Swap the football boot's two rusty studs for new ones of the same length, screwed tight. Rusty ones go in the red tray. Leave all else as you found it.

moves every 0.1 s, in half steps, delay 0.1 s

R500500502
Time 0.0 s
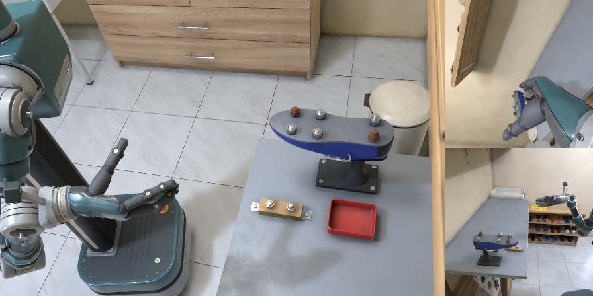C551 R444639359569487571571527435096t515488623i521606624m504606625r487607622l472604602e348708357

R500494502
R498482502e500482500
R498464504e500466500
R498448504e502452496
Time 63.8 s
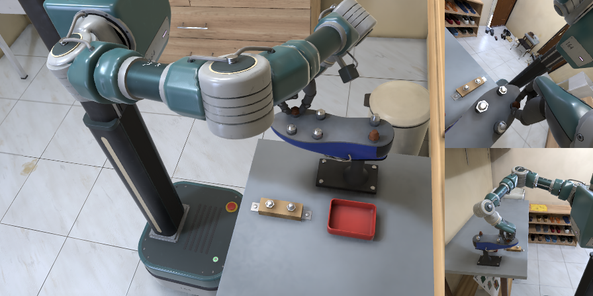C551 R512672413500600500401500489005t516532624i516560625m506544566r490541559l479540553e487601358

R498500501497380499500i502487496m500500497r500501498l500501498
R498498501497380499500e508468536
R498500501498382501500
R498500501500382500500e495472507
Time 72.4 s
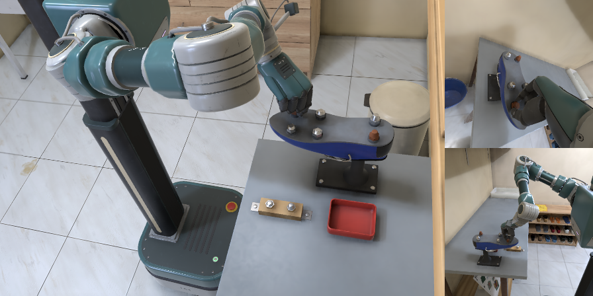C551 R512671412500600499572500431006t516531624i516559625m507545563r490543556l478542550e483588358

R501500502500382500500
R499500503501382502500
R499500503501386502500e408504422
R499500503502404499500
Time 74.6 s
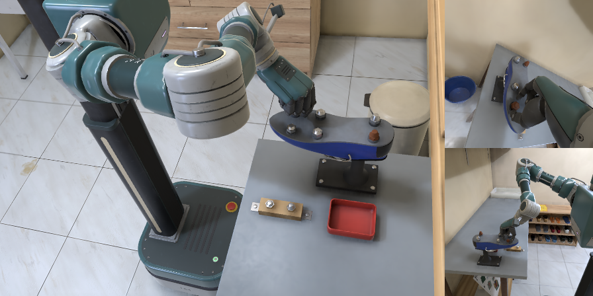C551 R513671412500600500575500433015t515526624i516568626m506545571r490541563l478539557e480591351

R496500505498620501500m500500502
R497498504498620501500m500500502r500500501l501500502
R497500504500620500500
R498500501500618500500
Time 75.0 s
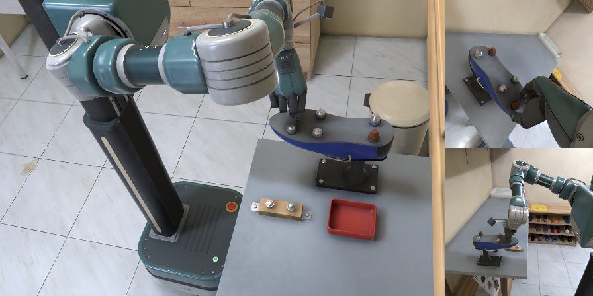C551 R512671412500600500502500400015t515526624i516568626m506544573r490540566l479539559e489592365

R497500504500618500500m500500501
R497500504501618502500
R497500504500618500500
R499500503500616500500e488516470
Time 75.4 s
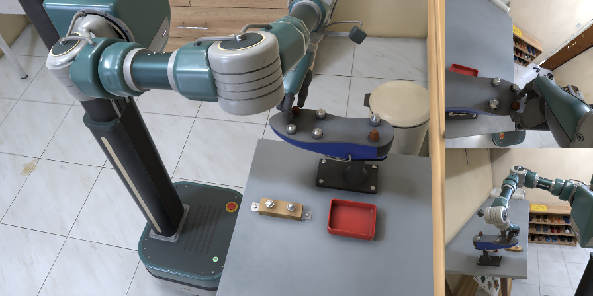C551 R512671412500600500429500430015t515526624i516568626m506544574r490540566l479539560e492599366

R499500503500616500500
R499498503500618500500
R499498503502618499500
R499500503501618497500
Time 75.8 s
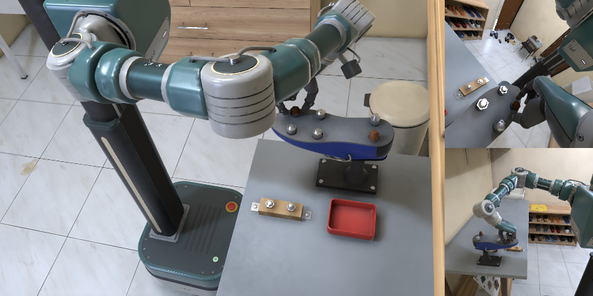C551 R512671413499600499400499504015t515526624i516568626m506544574r490540566l479539560e488602359

R498500501501618497500e444498426
R498500501502618499500
R499498503501618497500
R499500503501618497500
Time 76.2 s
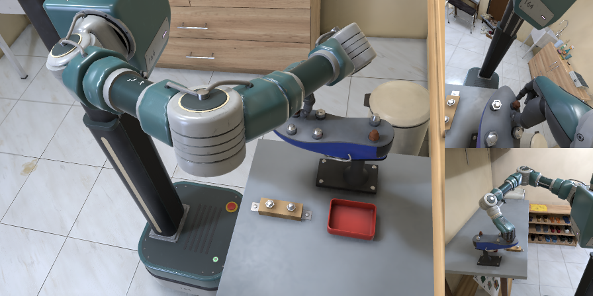C551 R513671412499600500434500575015t515526624i516568626m506544574r490540566l479539560e477601345

R497500504501614497500
R497498504502596499500e439464463
R497498504501570497500
R499498503501540497500
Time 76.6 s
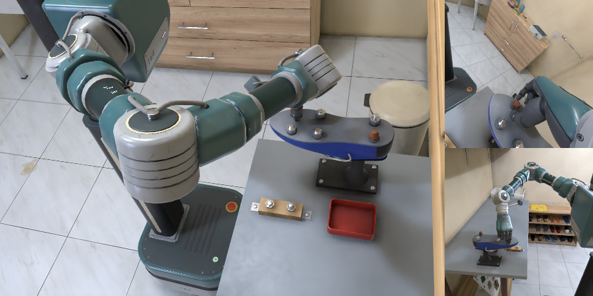C551 R513671412499600500500500600015t515526624i516568626m506544574r490540566l479539560e464597334

R497500504
hold
hold
hold
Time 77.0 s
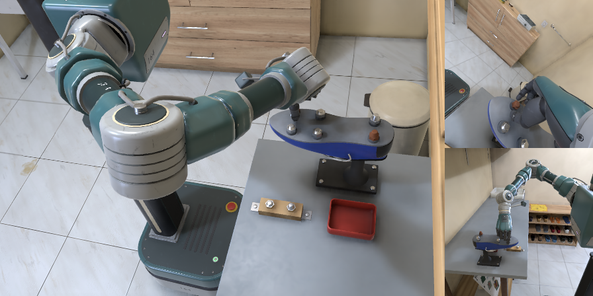C551 R513671412500600500512500599015t515526624i516568626m506544574r490540566l479539560e461593333

R499500503500506500500t500504501i500494500
R499500503500514500500
Rt500504500i500494500
Rt499506500i500494500
Rt499506500i500494500
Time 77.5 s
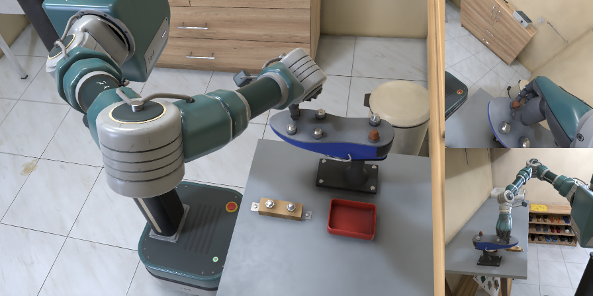C551 R513671412500600500518500598009t516529625i516563626m506544574r490540566l479539560e460592333

R499500503497496499500i500499500
R498500501499476498500t500504499i501494498
R499500503500450500500t501509497i502488496m500500498r500500498l500500498
R499502503499420503500t501514495i503482494m500500497r500500497
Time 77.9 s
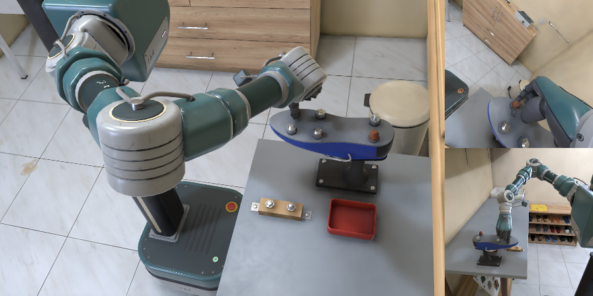C551 R513671412500600499513500599006t515532625i515562626m506544574r490540566l479539560e461593333

R499502503498396501500l501500497
R497500504500382500500m500500497r500500497l501501497
R496500502500380500500m500500497r500500497
R498500501498380501500m500500497l500500498
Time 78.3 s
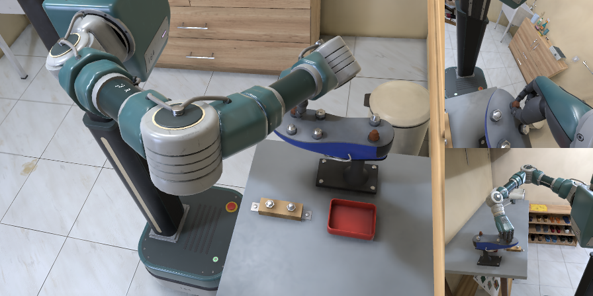C551 R513671413500600500450500587004t516533625i515561626m506544571r490540563l479539557e472601340

R498500501498380501500m500500497r500500497l500500498e565500578
R498500501498380501500
R497500499498380501500m500500497r500500497l500501498
R498500501497380499500e538488566
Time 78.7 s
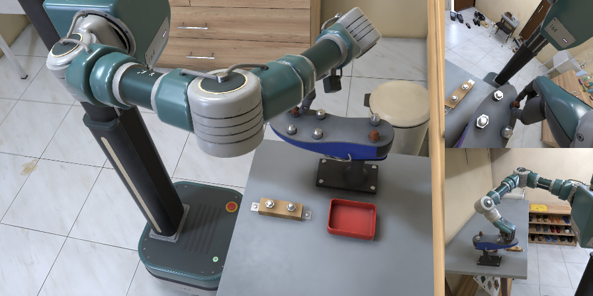C551 R513671413500600501402500522005t515533624i515561626m506544567r490540560l479540554e485602354

R498500501497380499500e526460565
R498500501497380499500i503484494m500500497r499501498l500501498
R500500500498380501500
R500500500498380501500e503478519
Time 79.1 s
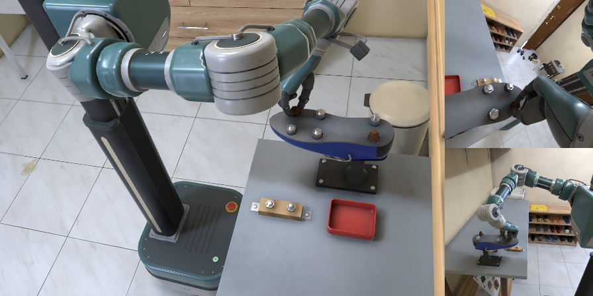C551 R512671413500600500418500443005t514532624i516560626m507545565r490540558l479540552e491597366

R500500500500382500500t502514495r500502499l500501499
R500500500500382500500
R500500500500382500500e481470481
R500498500497380499500
